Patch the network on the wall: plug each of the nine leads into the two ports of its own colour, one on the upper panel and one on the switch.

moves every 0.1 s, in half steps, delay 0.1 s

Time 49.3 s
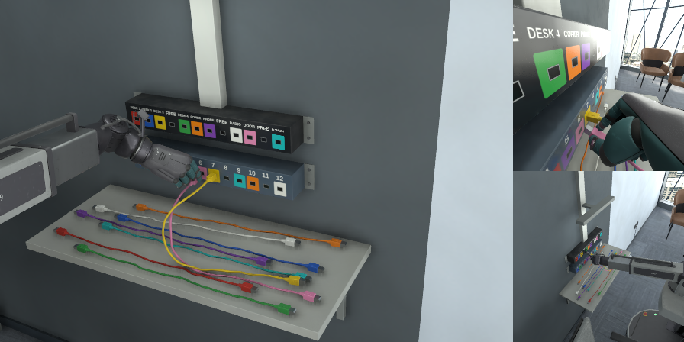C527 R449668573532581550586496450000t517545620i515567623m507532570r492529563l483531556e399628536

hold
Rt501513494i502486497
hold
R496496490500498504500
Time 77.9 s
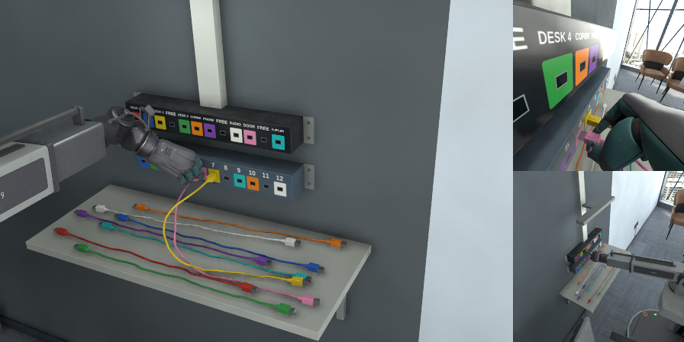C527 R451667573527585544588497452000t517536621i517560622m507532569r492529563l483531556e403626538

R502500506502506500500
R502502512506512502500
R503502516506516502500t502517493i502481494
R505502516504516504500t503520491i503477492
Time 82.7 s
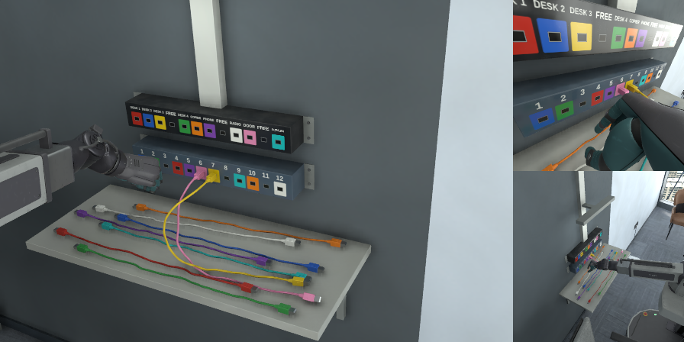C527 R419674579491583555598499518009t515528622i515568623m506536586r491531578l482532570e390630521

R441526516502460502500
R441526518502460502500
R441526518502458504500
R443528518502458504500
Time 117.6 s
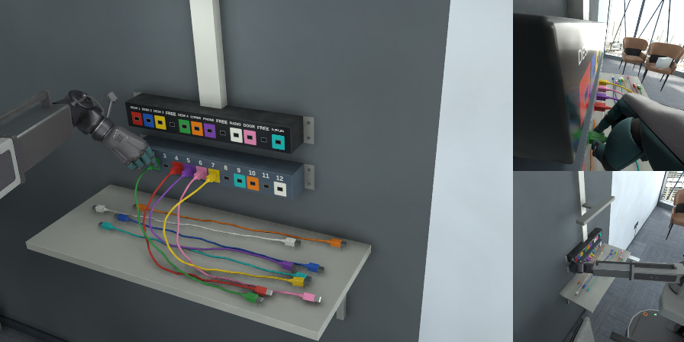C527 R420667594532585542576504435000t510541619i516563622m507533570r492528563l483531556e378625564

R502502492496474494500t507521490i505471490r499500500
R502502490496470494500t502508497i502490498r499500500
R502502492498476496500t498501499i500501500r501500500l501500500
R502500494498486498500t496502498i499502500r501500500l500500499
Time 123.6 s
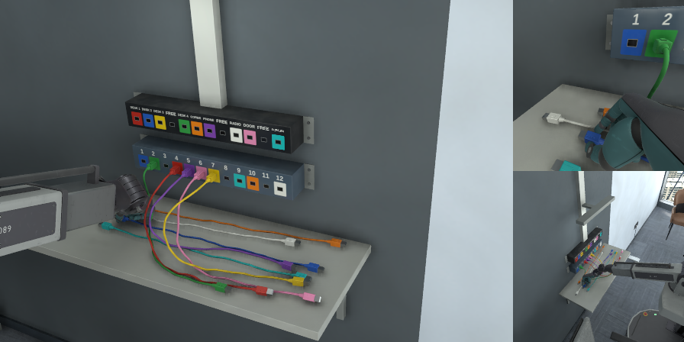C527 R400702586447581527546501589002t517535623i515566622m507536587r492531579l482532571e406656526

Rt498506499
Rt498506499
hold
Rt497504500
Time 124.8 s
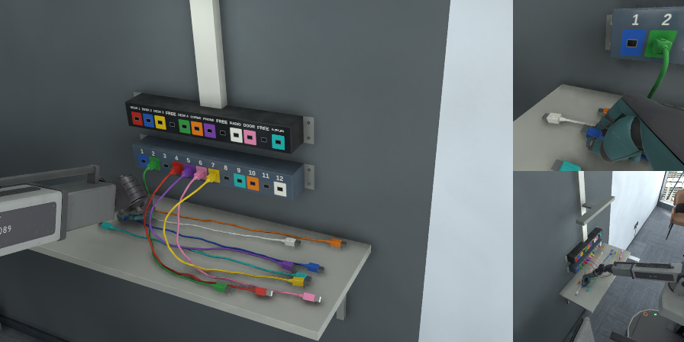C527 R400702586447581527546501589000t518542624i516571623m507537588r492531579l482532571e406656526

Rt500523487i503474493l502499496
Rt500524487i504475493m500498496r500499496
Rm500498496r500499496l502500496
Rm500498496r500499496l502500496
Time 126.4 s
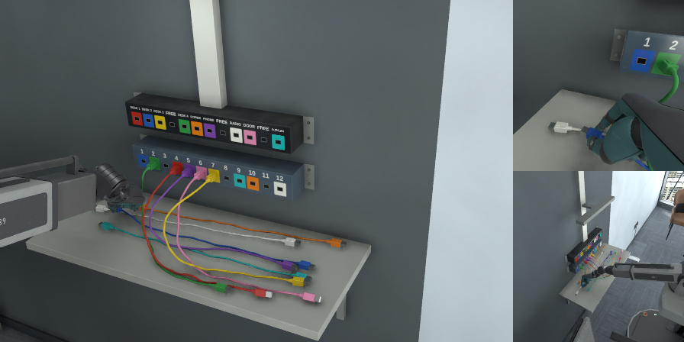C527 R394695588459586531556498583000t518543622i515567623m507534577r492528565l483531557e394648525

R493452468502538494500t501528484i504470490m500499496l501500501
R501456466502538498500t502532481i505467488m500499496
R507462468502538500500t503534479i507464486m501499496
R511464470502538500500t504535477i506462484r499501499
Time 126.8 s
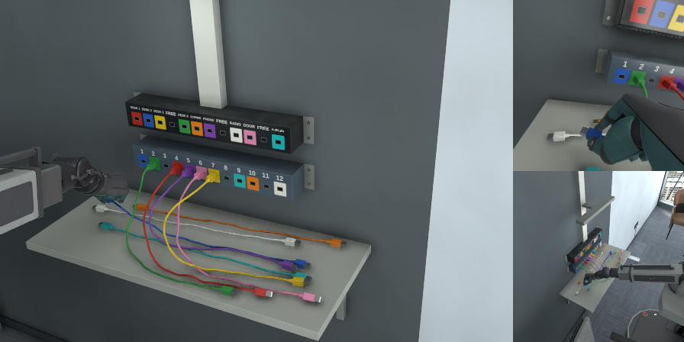C527 R392685582473587541575493565000t517543622i516566623m506533573r492528564l483531556e381639518

R515466474504538500500
R515470480504538502500
R516474491504538502500
R516476499502540502500
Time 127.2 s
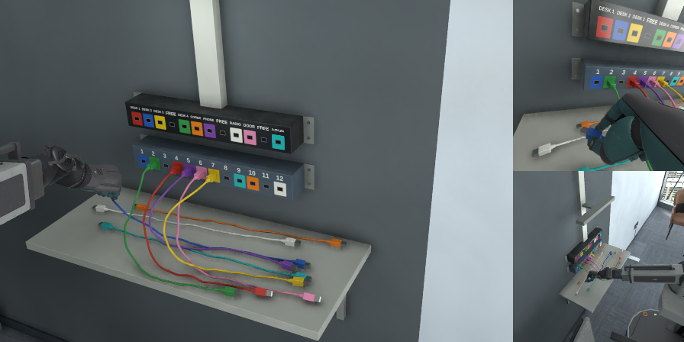C527 R394678577484586549590493543000t518543622i515566623m507533572r492529564l483531556e374634514

R516480507502540504500
R518482513502538504500
R517484517504538502500
R517486519504538502500t503533479i507464486m500499498
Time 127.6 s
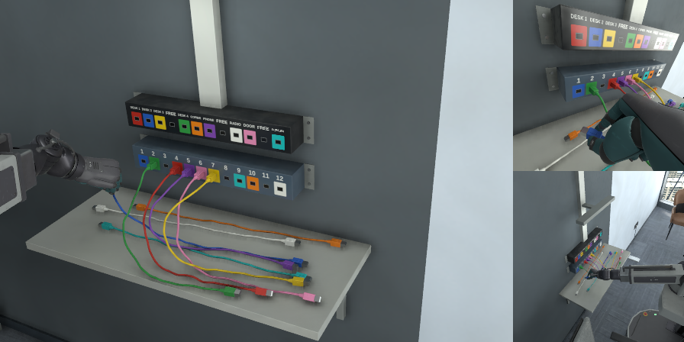C527 R397673578496584553599495516000t518543622i515566623m507533572r492529564l483531556e370630519

R515488521502538504500t502526485i505472491m500499497r500500498
R515488523502538504500t500518491i503481495l500500499
R517488521502538502500t500517492i503482496l501500500
R517490517502538502500m500500498
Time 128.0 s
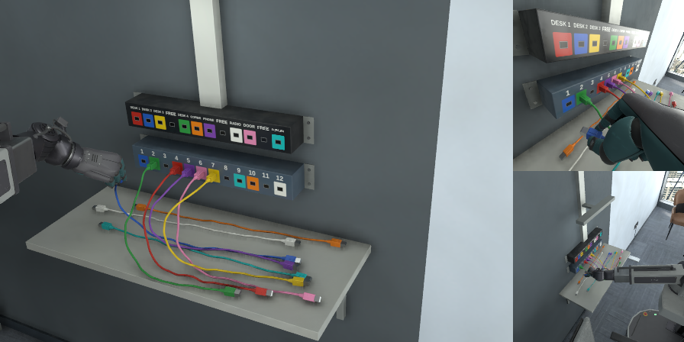C527 R401670582509583555599497488000t517543622i515567623m507533571r492529564l483531556e367628530

R517490517502536502500l501500501
R519490519502536502500
R521492523502530502500
R521496527502522502500
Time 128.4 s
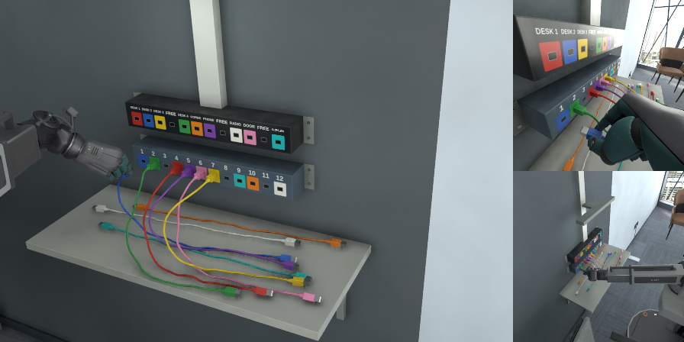C527 R405668585522583552593499463000t517543622i516567623m507533571r492529563l483531556e365626542

R515498519500512502500
hold
R504500500
hold
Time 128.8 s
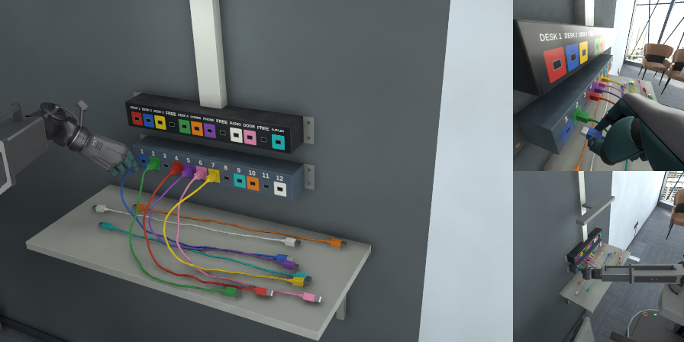C527 R408667589526583550588500453000t517543622i516567623m507533571r492529563l483531556e367626549

R502500500
hold
hold
R506500510496498500500
R507502520490498502500t502518492
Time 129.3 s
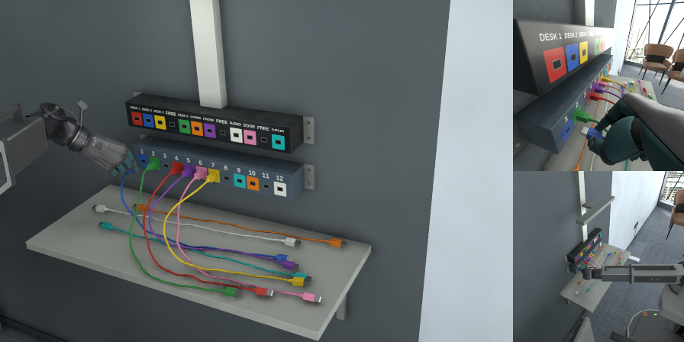C527 R408667589526583550588500453000t517543622i516567623m507533570r492529563l483531556e367626549

R507502524490498502500
R507502520492498502500
R508500514
R508500510
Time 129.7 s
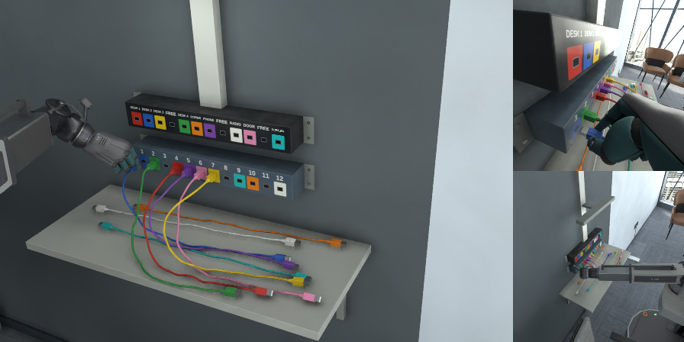C527 R409668593525586545589498455000t517543622i516567623m507533570r492529563l483531556e368625555

R508500510
R510500512
hold
hold
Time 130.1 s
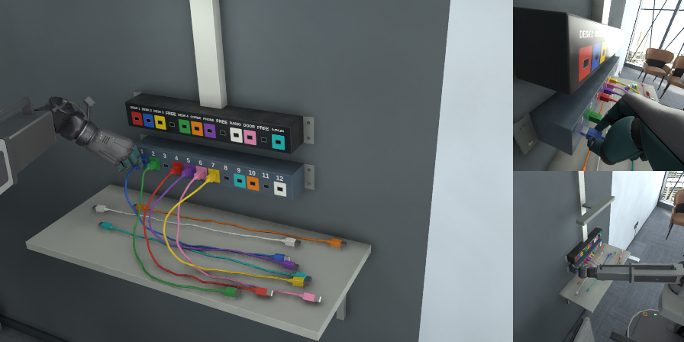C527 R410668595525586545589498455000t517543622i516567623m507533570r492529563l483531556e369625558

hold
hold
hold
R502498500
hold
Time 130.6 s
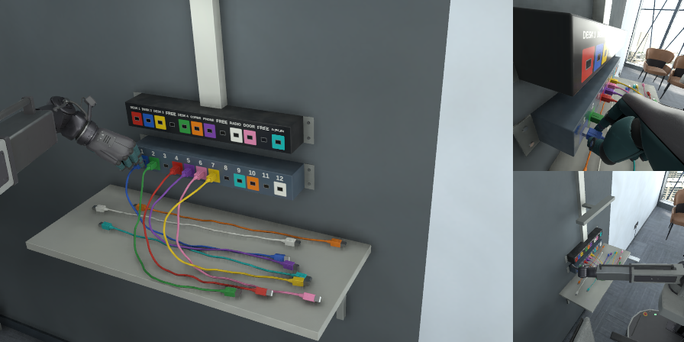C527 R410668595525586545589498455000t517542622i516567623m507533570r492529563l483531556e369625558

hold
hold
R504500506500510502500
R504500512502520504500
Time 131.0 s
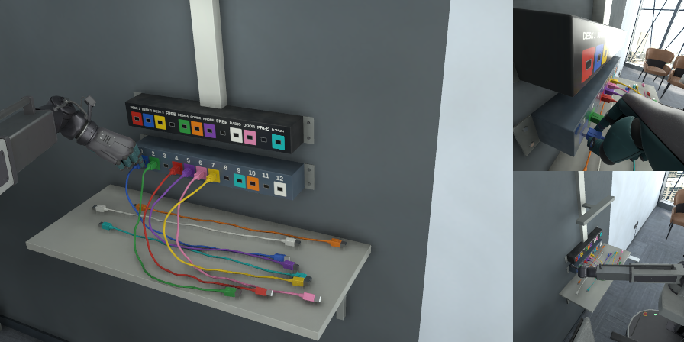C527 R410668595525586545589498455000t517542622i516567623m507533570r492529563l483531556e369625558

R504500514504522504500t503521490i502480495
R506502514504518504500t505524488i503476494
R505502516502516504500t506527485i504473492
R507504518502516504500t507530483i505469490
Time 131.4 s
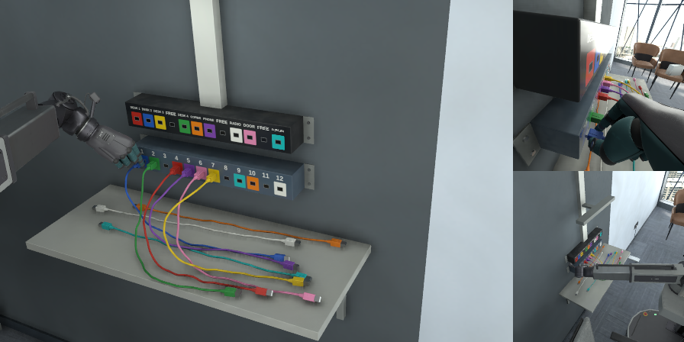C527 R410667597528586543582501443000t515543622i515567623m507533570r492529563l483531556e369625564

R509504520502514504500t508533480i506466487
R509504520502510504500t509535478i507462485
Rt510534478i507460484
R506504514t511532479i507460484
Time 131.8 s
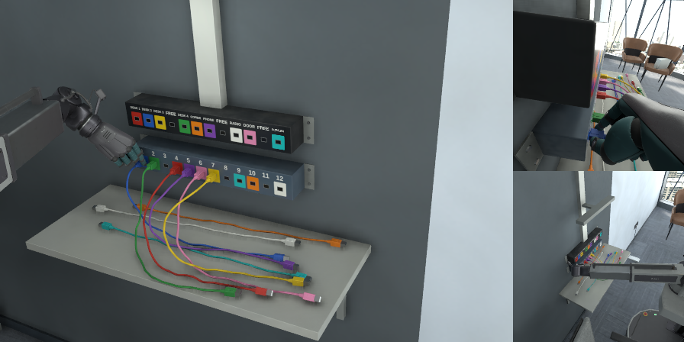C527 R411667599530586540576504435000t513545621i516568623m506533571r492529563l483531556e370624570

Rt508533479
hold
hold
R502504502500484496500
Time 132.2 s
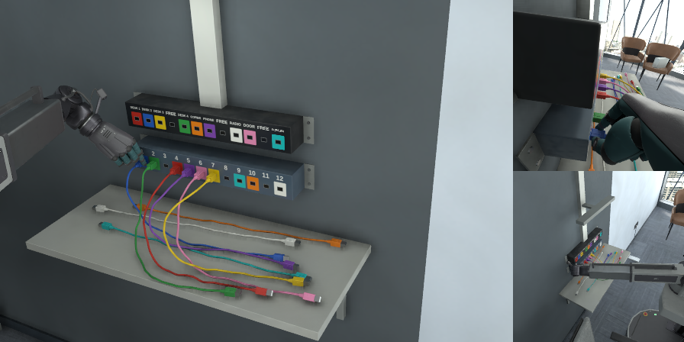C527 R411667599530586540575504434000t512546621i515569623m506533571r492529563l483531556e371624571

R500504492498472494500t506525486i505469491m500499499l500500501
R502502490496470494500t502509496i502489498m500500499r500500499
R502500492496476496500t498500500i499501500m500501500r501500500l501500500
R504500496498484498500m501500500r500501500l501500500
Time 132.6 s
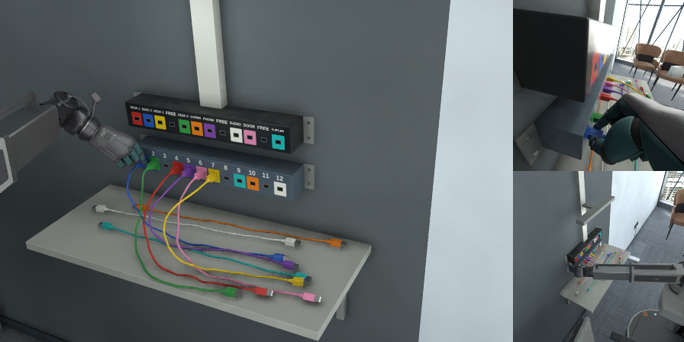C527 R411667598527586543585500447000t515544622i517569623m506533571r492529563l483531556e370625564

R502498494500492498500t496501499i498501500m500500499r499500500
R496484486t497501499i499501500m500500499r499500500
R493468476498498500500t498499499i500503500
R499458456492492498500t499498498i500504500
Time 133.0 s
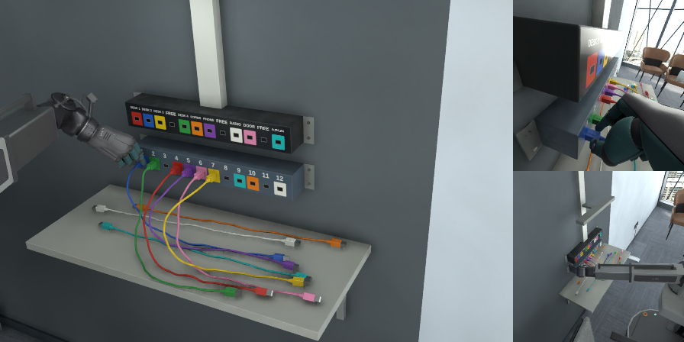C527 R410665596526586544588498452000t512542622i515571623m506533571r492529564l483531556e369624560

R512462442484486495500t500499499i500499500m500500502r500500502l500500502
R528476437478480495500t501492501i500501500m500501503r500499505l500500505
R540494439474476493500t502487501i500501500m500501507r499501509l499501510
R548508442472474493500t502488501i500501500m500502512l500500507
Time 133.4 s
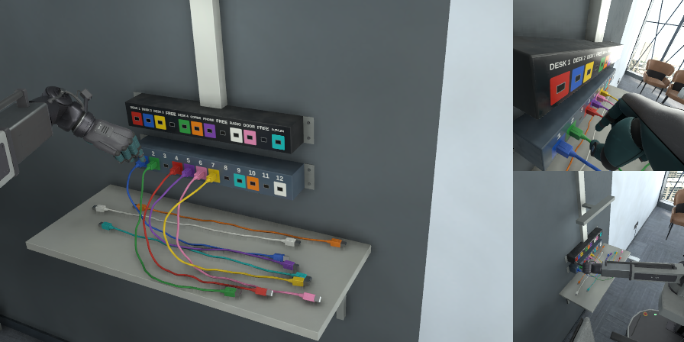C527 R413659584524590536593491463000t513538621i515572623m506534573r492528567l483531559e371618550

R550512442472474493500i500499500r500501505l500500507
R550512444472476493500t501497500i500498500m500502505r500501503l500500505
R548512444472476491500i500497500m500501503r500501503
R548512444472474491500i500497500m500501502
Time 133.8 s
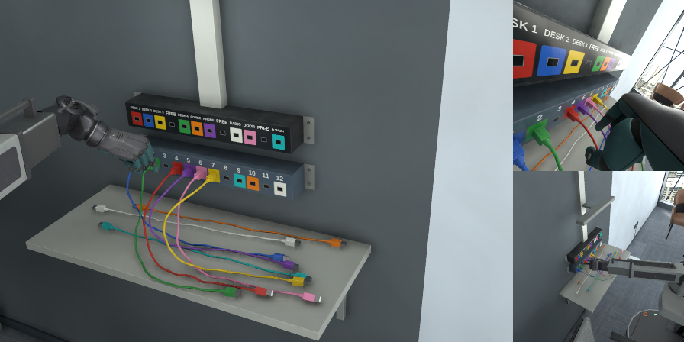C527 R423662571523595522597480484010t514528622i515572623m506536584r492530575l482531567e379619538

R550512442472474493500i500497500m500500503r500501502l500501502
R550512442472476493500i500497500l500501502
R548514442472476493500
R548516442472474493500l500501502
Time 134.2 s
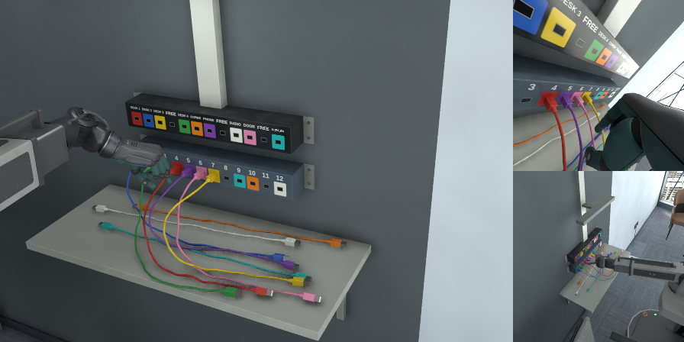C527 R433664559526596507596474507009t515528622i515568623m506536586r492531577l482531569e386621527

R548516442474474493500
R550518444474474491500
R550522446472476491500
R550524448472476493500
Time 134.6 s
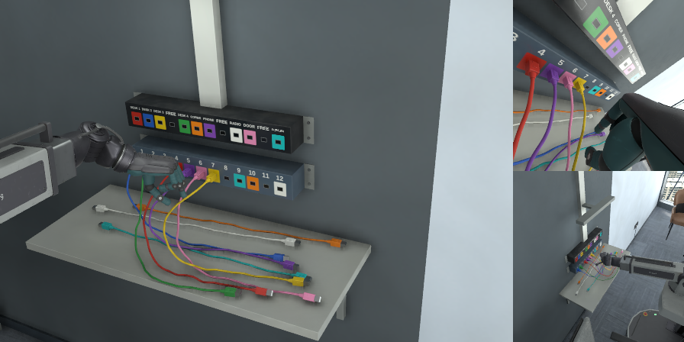C527 R443668546531595494591472530009t515528622i515568623m506536587r492531578l482532570e393624515

R552526450472474493500
R552530452472474493500
R552532452472474491500
R552532450472474491500
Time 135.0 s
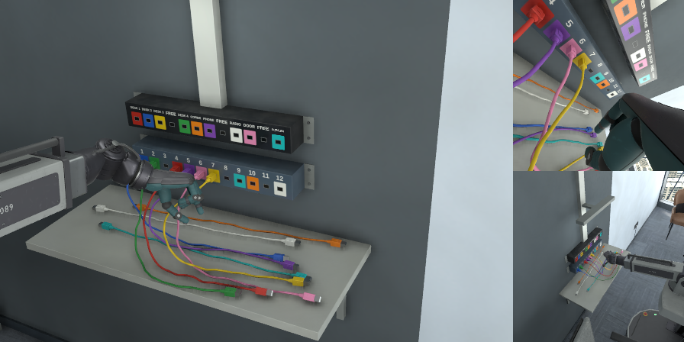C527 R454673535538590481582476552009t515528622i515568623m506536587r492531578l482532570e401629506

R552532450474476493500
R550534450474476493500
R548534452474474493500
R548538450472474491500
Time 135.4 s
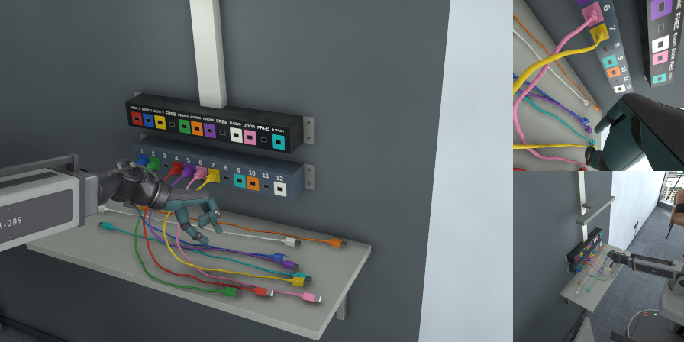C527 R464680524548583472570483570009t515528622i515568623m506536587r492531578l482532570e409635497

R546540451474474491500
R539544455474474493500
R533544459476474493500
R523538469482480493500
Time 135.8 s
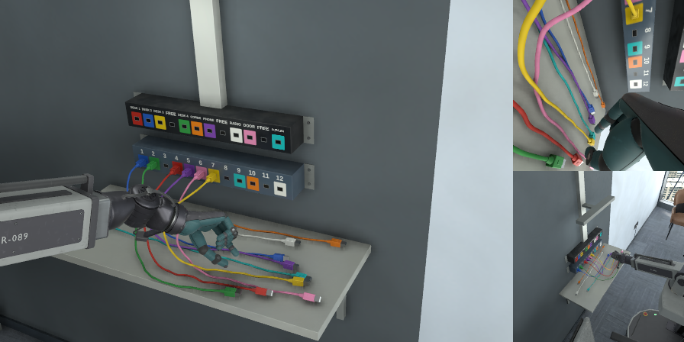C527 R473688514558574467554495584009t515528622i515568623m506536587r492531578l482532570e416642488

R515530478486486496500
R508516490
hold
R502500500500500500500
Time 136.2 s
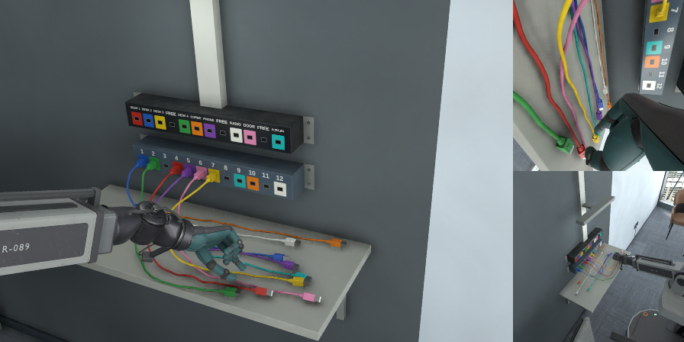C527 R476693510563570466547500588009t515528622i515568623m506536587r492531578l482532570e418647484

hold
R500502500t500501500i500498500
R492508496494500496500t500503499i500495499l501500500
R486516490488498492500t501508498i501490498m500499497r500499497l501500498
R482520487484498487500t501500500i500499500m500501500r499500500l500500501
R482524489484498487500t501504499i501496499m500500499r500500499l501500500
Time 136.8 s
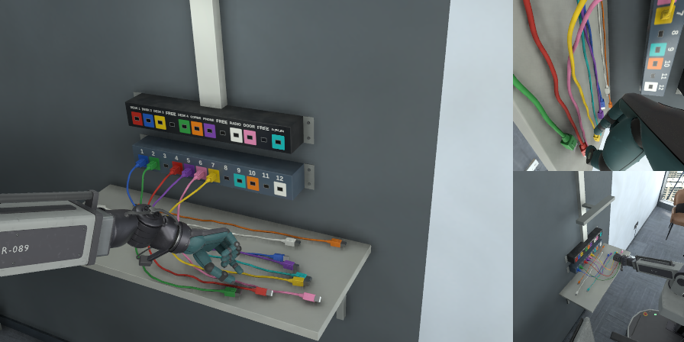C527 R475695508566566464546502589003t515531621i516563622m506536586r492531578l482532570e416649483

R484520493486498488500t501510497i501491498m500499496r500499496l501500497
R490516496490498492500t502516494i503484495l502499496
R494512498492498494500t501512496i502488497m500498496l502499496
R494512500494500496500t499489504i498513503m500501504r500501503l500501502
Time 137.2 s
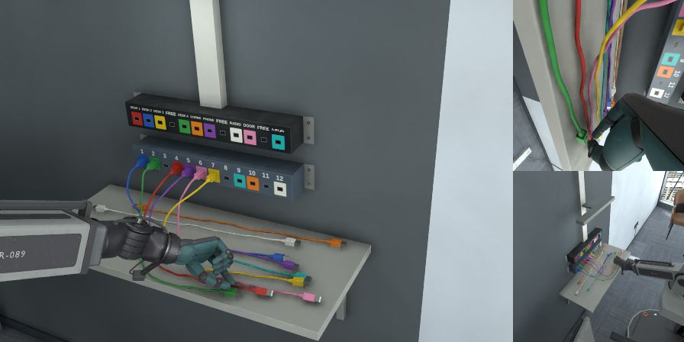C527 R472698506571557459545507589000t516540618i517553620m506535582r492530575l482531567e411654484

R494510500494500496500r500501503l499502504
R496510500494500498500m500502505
R496514500494500498500i499507501r499501502
R496516502496500498500i500504500
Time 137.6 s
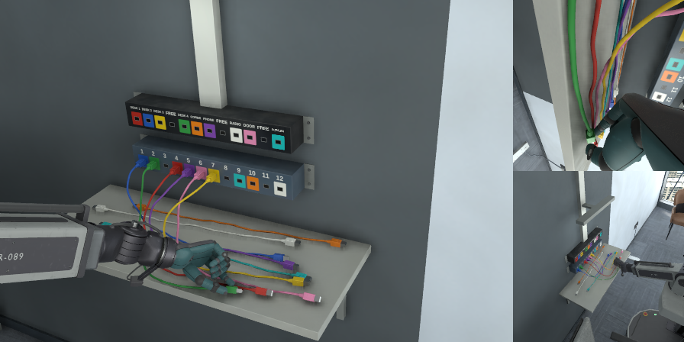C527 R470700506573553457545509589004t515531622i515565623m506536586r492531577l482532569e410657485

R498512502i500502500
hold
Ri500499500
Rt500503500i500501501l501500501
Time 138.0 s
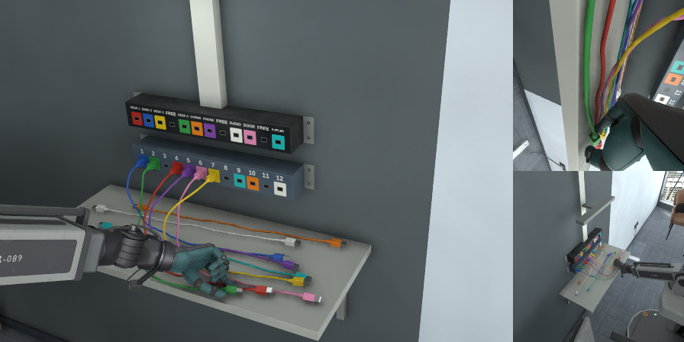C527 R470702506574551456545510589008t515529622i515568623m506536587r491532578l481533570e409659485

Rt500506500i501497500
Ri501496500
Rt500505500i501495500
Rt500504499i501494499
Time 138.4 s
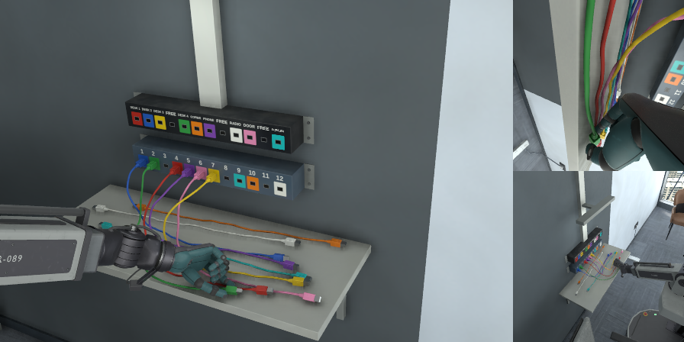C527 R470702506574551456545510589003t515534622i515568623m506536587r491532579l482533570e409659485

Rt500504499
Rt500505498i501493499m500500499r500499498
Rt501512495i502485497m500498496r501499496l501499497
Rt503519491i504477494l501499496
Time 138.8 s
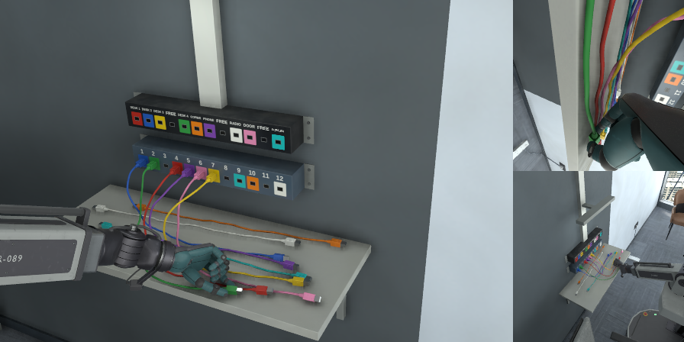C527 R470702506574551456545510589000t515537622i515567623m506536587r491532579l482533570e409659485

Rt503519491i504476493m500498496r500499496l502499496
Rm500498496r500499496l502499496
Rt502516493m500498496r500499496l501499496
Rm500498496r500499496l501499496
